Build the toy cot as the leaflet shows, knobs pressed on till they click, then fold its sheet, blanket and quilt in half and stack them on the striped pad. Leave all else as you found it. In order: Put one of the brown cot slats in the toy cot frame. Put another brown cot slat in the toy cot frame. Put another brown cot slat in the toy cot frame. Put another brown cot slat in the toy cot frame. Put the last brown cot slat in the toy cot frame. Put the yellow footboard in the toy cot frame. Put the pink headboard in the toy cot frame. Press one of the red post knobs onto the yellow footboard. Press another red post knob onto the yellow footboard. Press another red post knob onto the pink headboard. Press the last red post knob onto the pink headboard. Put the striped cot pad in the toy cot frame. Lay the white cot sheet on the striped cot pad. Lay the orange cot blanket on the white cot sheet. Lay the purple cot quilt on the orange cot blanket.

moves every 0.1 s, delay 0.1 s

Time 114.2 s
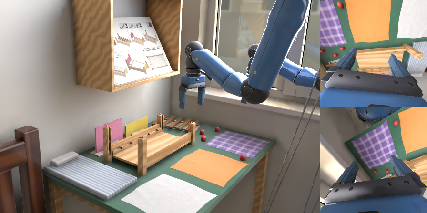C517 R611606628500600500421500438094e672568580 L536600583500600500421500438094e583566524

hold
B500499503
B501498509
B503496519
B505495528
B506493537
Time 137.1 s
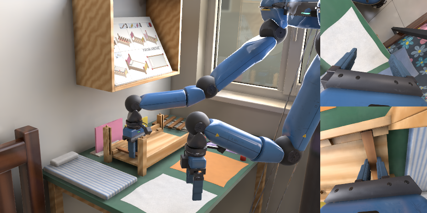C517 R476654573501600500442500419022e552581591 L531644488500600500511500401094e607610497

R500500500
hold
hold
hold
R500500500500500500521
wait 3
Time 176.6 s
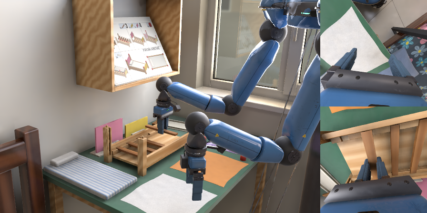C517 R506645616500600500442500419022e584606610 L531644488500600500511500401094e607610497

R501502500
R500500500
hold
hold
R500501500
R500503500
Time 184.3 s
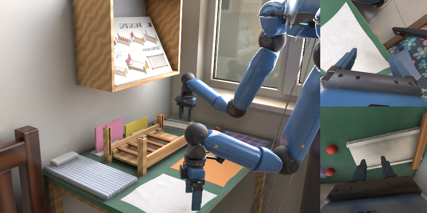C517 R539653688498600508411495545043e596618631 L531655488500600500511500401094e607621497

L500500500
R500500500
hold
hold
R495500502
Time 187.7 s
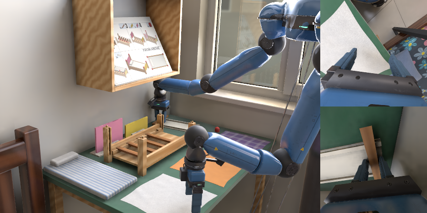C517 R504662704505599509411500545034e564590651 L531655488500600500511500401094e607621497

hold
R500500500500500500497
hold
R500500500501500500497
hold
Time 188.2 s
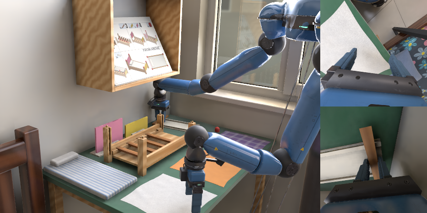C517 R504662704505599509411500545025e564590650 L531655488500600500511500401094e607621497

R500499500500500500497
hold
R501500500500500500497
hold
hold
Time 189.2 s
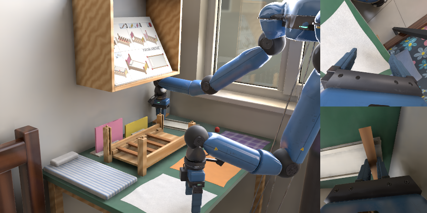C517 R506657704503599510410498544022e568595649 L531655488500600500511500401094e607621497

R530491487503497504500
R536492483504497505500
R539494481505496505500
R540494481505495505500
R537491481505494505500
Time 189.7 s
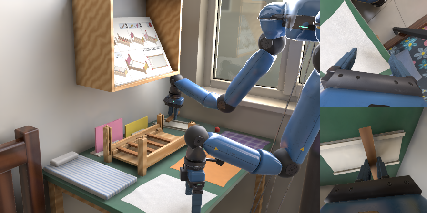C517 R528652695491598519408485535022e589615634 L531655488500600500511500401094e607621497

R531488480506493505500
R521484480507491504500
R512480480507489503500
R505477480507487503500
R501475479508486503500
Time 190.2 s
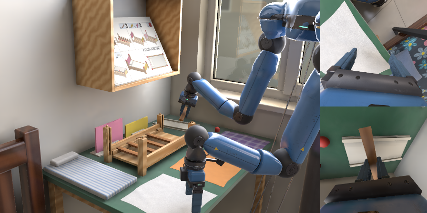C517 R536641683478593529404473513022e603622622 L531655488500600500511500401094e607621497

R499474479508486503500
R499474479508486502500
R497476479507486501500
R495480478506486501500
R491484477505485499500
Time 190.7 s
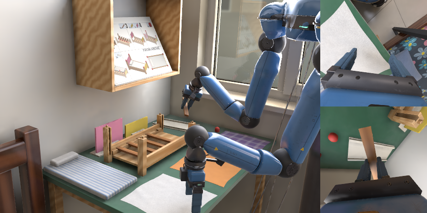C517 R535628671466588534406471482022e608624615 L531655488500600500511500401094e607621497

R488488476505485497500
R486491476504485496500
R485493476504485495500
R484493476504485495500
R484493476504485495500
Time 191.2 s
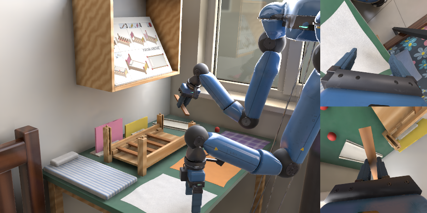C517 R528624659464588532412480456022e605623614 L531655488500600500511500401094e607621497

R485493476504485495500
R485494476503485494500
R484497475503485494500
R484502473502485494500
R484509471501485493500
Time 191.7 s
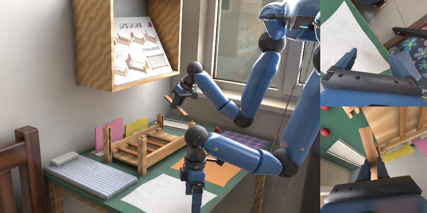C517 R520622644465590528427493432022e598622613 L531655488500600500511500401094e607621497

R484515470499486492500
R487522474497489491500
R491527480495491490500
R496530488493494490500
R501530495492498490500
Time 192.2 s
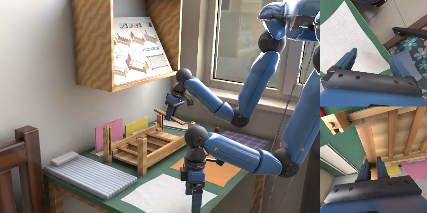C517 R514635632478596516442500419022e594621611 L531655488500600500511500401094e607621497

R503526498493499491500
R503519499495500493500
R502513499496500495500
R501509499497500496500
R501505500498500498500
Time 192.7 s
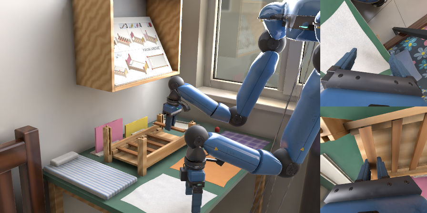C517 R515646631491599507442500418022e592620613 L531655488500600500511500401094e607621497

hold
hold
hold
hold
R500501500
R500503500
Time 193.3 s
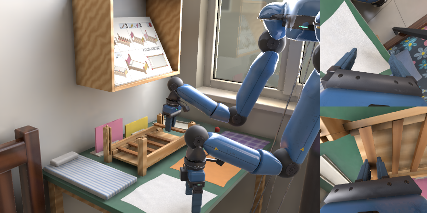C517 R515646631491599506442500418022e592620613 L531655488500600500511500401094e607621497

R500505500
R500505500
R500505500
R500505500
R501505500
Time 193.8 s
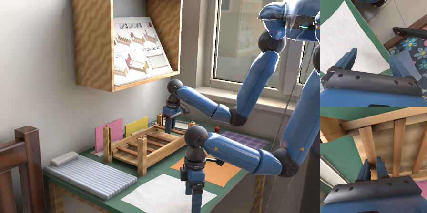C517 R515649631491599506442500418022e593620613 L531655488500600500511500401094e607621497

R501505500
R500506500
R500505500
R500505500
R500505500
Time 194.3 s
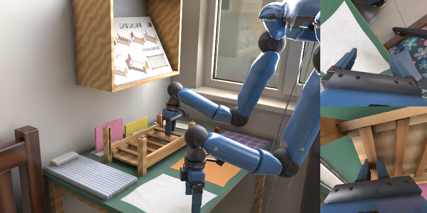C517 R515653631492599506442500418022e594621612 L531655488500600500511500401094e607621497

R500504500
R500503500
R500503500
R500503500
hold
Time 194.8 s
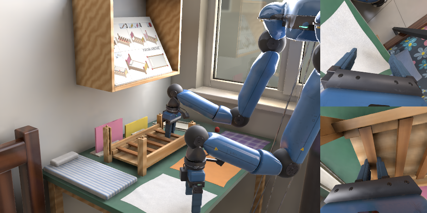C517 R515655631491599506442500418022e594621612 L531655488500600500511500401094e607621497

R500500500
hold
hold
hold
hold
hold
R500500500500500500515
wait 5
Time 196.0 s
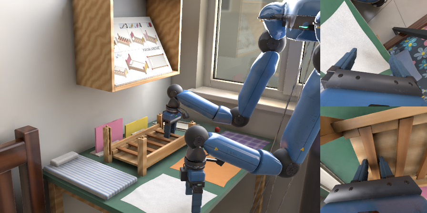C517 R515655631491599506442500418037e594621612 L531655488500600500511500401094e607621497

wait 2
R500493500501500501500
R501486500501500502500
R501479500502500503500
R502475502503500504500
R503474508504497506500
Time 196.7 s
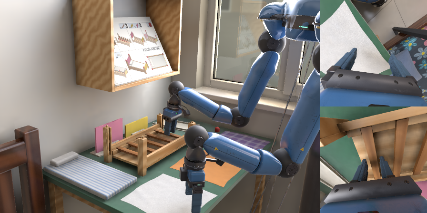C517 R515648631488599509442500418037e595621612 L531655488500600500511500401094e607621497

R505475515506495508500
R507478519506493509500
R507481521506492509500
R506486521506491509500
R504490520505489508500
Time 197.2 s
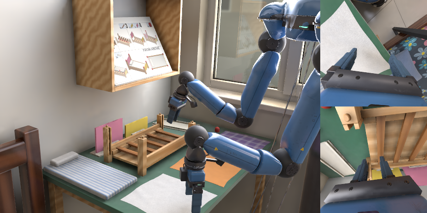C517 R518635641470594516453500412037e602623613 L531655488500600500511500401094e607621497

R503495519503488506500
R502499519503488505500
R501501518503487504500
R501501518503486504500
R501501518502486504500
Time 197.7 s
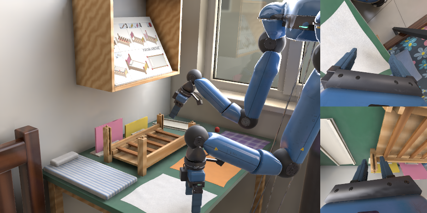C517 R519634651457589512475501403037e606623615 L531655488500600500511500401094e607621497

R502501517502487504500
R502500517503487505500
R502501517503487504500
R501501517502487504500
R500501517502487504500
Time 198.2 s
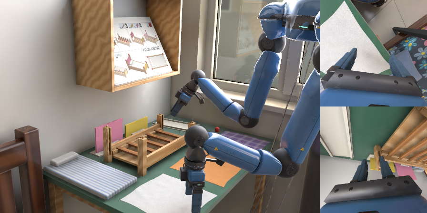C517 R519634662447585502504505400037e606623618 L531655488500600500511500401094e607621497

R498502515501486504500
R496503513500486503500
R493504511500486502500
R491504509499486502500
R490504509498487501500
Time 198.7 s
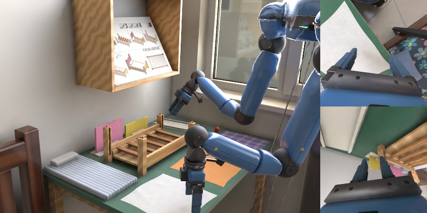C517 R517636668443582488528506404037e602621626 L531655488500600500511500401094e607621497

R489504509498487501500
R489504508498486501500
R490505508498486501500
R490505508498486501500
R490504509498486501500
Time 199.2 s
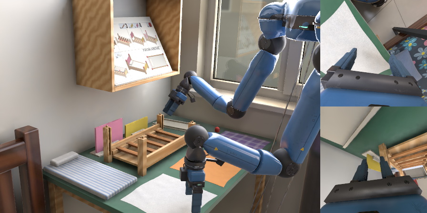C517 R511639673448580470553503415037e593615636 L531655488500600500511500401094e607621497

R490504509498486501500
R489505508498486501500
R487505508498487501500
R484505506498488501500
R479506502499491500500
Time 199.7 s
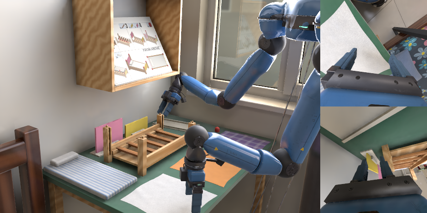C517 R503642678457577452575500434037e582606648 L531655488500600500511500401094e607621497

R475506499500493500500
R477505498500495500500
R481504498500497500500
R485503498501498500500
R490502499501498500500
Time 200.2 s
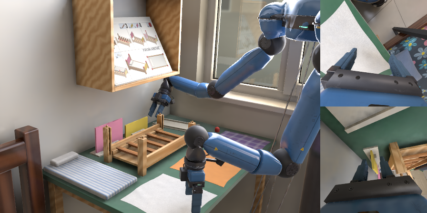C517 R492645676462576448581499441037e572596652 L531655488500600500511500401094e607621497

R495501500
hold
hold
hold
hold
R498500497
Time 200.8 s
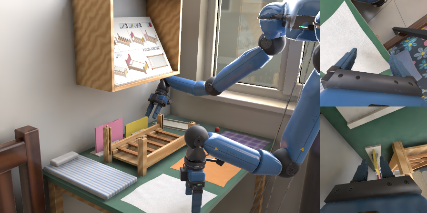C517 R490646676463577448581500442037e570594653 L531655488500600500511500401094e607621497

R496501495
R494501492
R492501489
R490502486
R489502484
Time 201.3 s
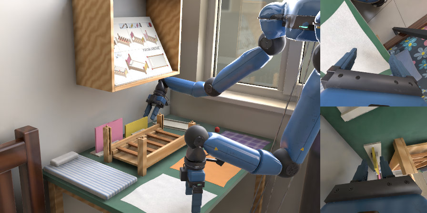C517 R486647671463577448581500442037e569595650 L531655488500600500511500401094e607621497

R488502484
R488503484
R489503485
R491502487
R492501489
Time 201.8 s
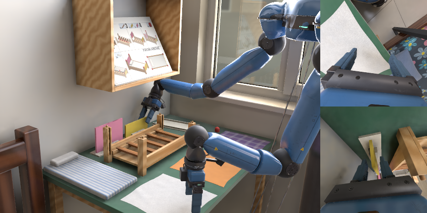C517 R480648662463577448581500442037e566596646 L531655488500600500511500401094e607621497

R494501491500501500500
R496501493
R497501496
hold
hold
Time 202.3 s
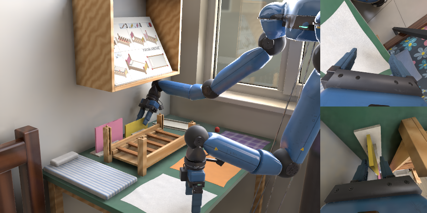C517 R478649659462577448581500441037e565596645 L531655488500600500511500401094e607621497

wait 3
R500499499500500500464
hold
R500500500
hold
hold
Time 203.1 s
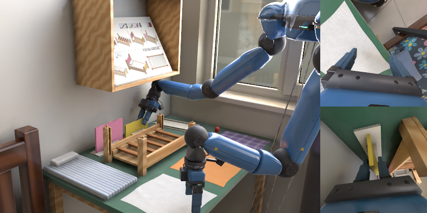C517 R478649659462577448581500441012e565596645 L531655488500600500511500401094e607621497

hold
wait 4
R500497500
R500494500
R500491500
R501488500
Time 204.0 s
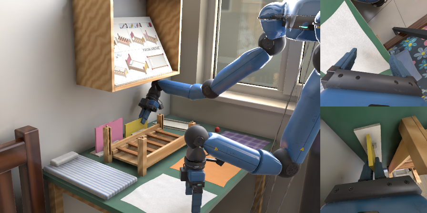C517 R478647659463577448581500441012e566596644 L531655488500600500511500401094e607621497

R502487501499500501500
R504489503498500502500
R507492507497500502500
R510496510497500502500
R512498510496500503500
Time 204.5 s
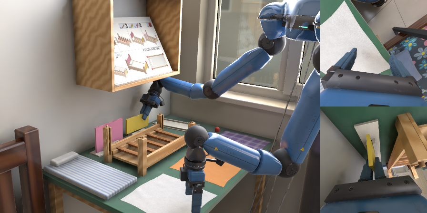C517 R480642661461574446581500441012e568597646 L531655488500600500511500401094e607621497

R514498512496500503500
R521496521496501504500
R529494530495501504500
R533491532495501504500
R530486530495502504500
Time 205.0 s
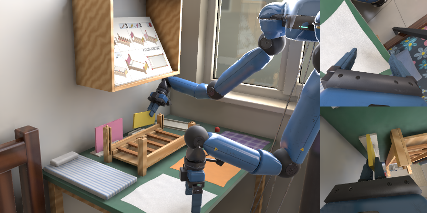C517 R491640673455567440580500440012e576598653 L531655488500600500511500401094e607621497

R522476520495503504500
R514466510495503504500
R510461500496504503500
R510462493496506503500
R514473488497510503500
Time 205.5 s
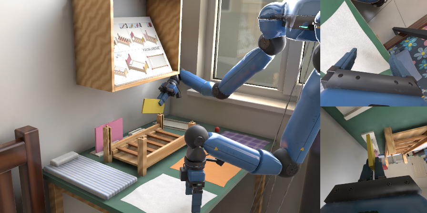C517 R501623680447559439575500434012e583602654 L531655488500600500511500401094e607621497

R519485484498513502500
R523492480498515501500
R524496479499517500500
R523498480500517500500
R521498481500516500500
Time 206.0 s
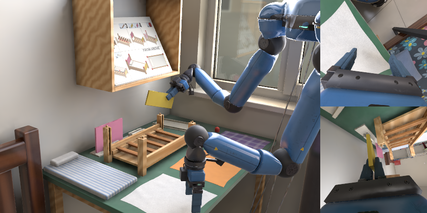C517 R513617671430556456554500416012e599617636 L531655488500600500511500401094e607621497

R516498482499516498500
R512498483499517497500
R509497483500517497500
R508497484500517497500
R508497484500516496500
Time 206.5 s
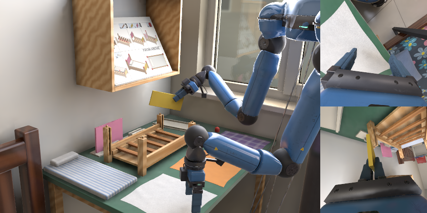C517 R521616662422560480523499403012e610623619 L531655488500600500511500401094e607621497

R509497484500516496500
R509497485501517497500
R509497485501517497500
R509497484500516497500
R509497484500516496500
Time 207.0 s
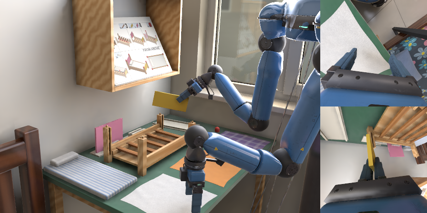C517 R526614653425565507491499400012e620625608 L531655488500600500511500401094e607621497

R507498484499516496500
R505500483499516496500
R504502483498516495500
R503503482498516495500
R501503483498515496500
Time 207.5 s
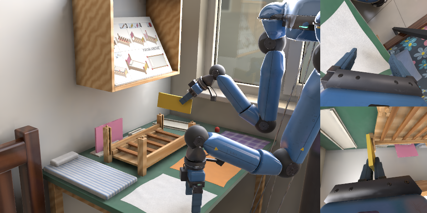C517 R530614644436572528460500408012e623625606 L531655488500600500511500401094e607621497

R501503485498513497500
R501505489498510497500
R501507492498506498500
R501509496499503498500
R501510499
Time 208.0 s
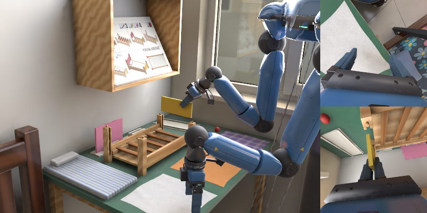C517 R531618637447576537442500418012e622625607 L531655488500600500511500401094e607621497

R500507500
R500502500499500500500
hold
hold
hold
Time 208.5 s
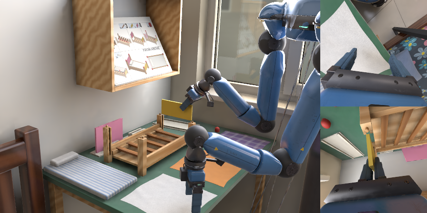C517 R530620637448577537442500418012e623625607 L531655488500600500511500401094e607621497

R500501500
R500501500501501500500
R500502500
R500502500
R500502500
hold
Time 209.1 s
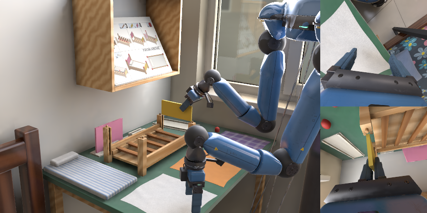C517 R530621637448577538441500419012e623625607 L531655488500600500511500401094e607621497

hold
R500500500500501500500
hold
hold
hold
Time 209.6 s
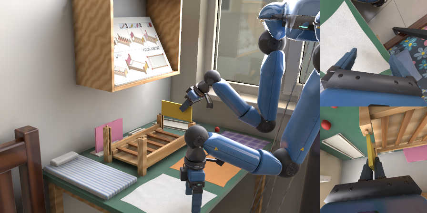C517 R530621637449577538441500419012e623625607 L531655488500600500511500401094e607621497

hold
R501501500
R501503500
R500503500
R500503500
R500504499
R500499500500500500500
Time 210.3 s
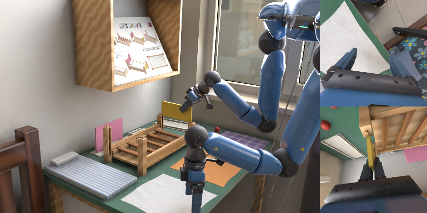C517 R530622637448576538441500419012e624625606 L531655488500600500511500401094e607621497

R501499500
hold
hold
hold
hold
hold
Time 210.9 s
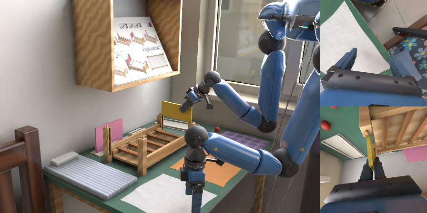C517 R530622637448576538441500419012e624625606 L531655488500600500511500401094e607621497

R500500499
hold
R500499499499499500500
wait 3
R500501500
R500502500
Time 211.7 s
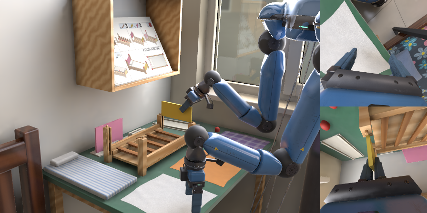C517 R530622637448577537442500419012e624625606 L531655488500600500511500401094e607621497

R501503500
R501504500
R500500500
hold
hold
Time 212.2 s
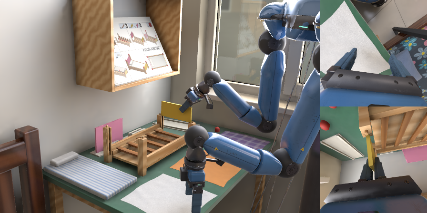C517 R530622637448577537441500419012e624625606 L531655488500600500511500401094e607621497

hold
R501499500
hold
hold
hold
R501499500
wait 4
R501501500
R500502500
R500503500
